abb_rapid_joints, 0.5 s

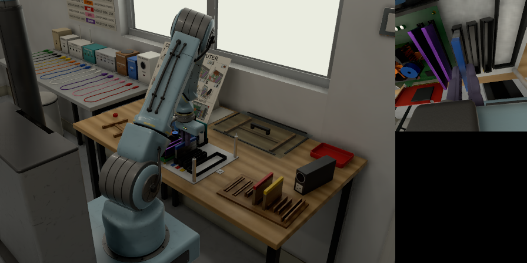R joints -13 42 25 110 -41 40 47, 475 250 76, 1 0 -100, 1 -100 0, 8. Torso joints 473. Base. Camera -359 -614 742, 64 61 -46, 69 -72 0
MoveAbsJ [-12.7,41.5,25.4,110.3,-40.6,40.2,47.1], vmax, fine, tool0;
g_MoveTo 8.3;
Set_torso [472.9];
Set_base [0.0,0.0,0.0];

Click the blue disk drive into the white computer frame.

MoveAbsJ [-13.6,43.5,24.1,110.1,-41.2,38.2,48.4], vmax, fine, tool0;
g_MoveTo 0.0;
Set_torso [471.8];
